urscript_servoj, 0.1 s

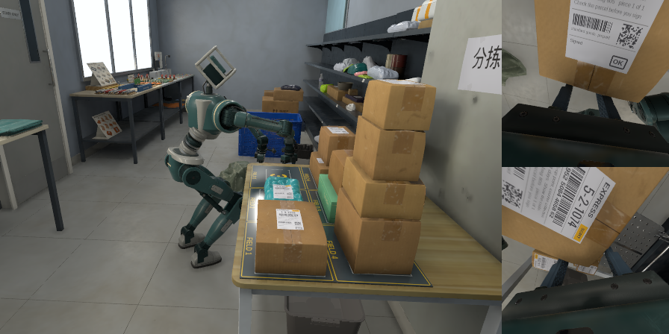R joints 78 27 -111 73 84 -64 -44, 519 -177 546, 1 -5 -100, 100 8 1, 67. L joints 79 2 -118 83 77 -70 49, 405 -2 539, 6 17 -98, -62 -76 -17, 43. Torso joints 187. Base. Camera -759 -1797 1307, 49 81 -34, 86 -51 3
servoj([1.3679, 0.4678, -1.9436, 1.2759, 1.4717, -1.1083, -0.7692]) # right
rq_move(99) # right
servoj([1.3791, 0.0297, -2.0637, 1.4415, 1.3436, -1.2249, 0.8505]) # left
rq_move(154) # left
set_torso([0.187])
set_base([0.000, 0.000, 0.0000])

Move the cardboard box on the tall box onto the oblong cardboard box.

servoj([1.4538, 0.5176, -1.9276, 1.4666, 1.4817, -1.1762, -0.6127]) # right
rq_move(112) # right
servoj([1.4849, 0.1117, -2.0153, 1.5932, 1.3554, -1.2631, 0.8170]) # left
rq_move(153) # left
set_base([0.000, 0.000, -0.0001])
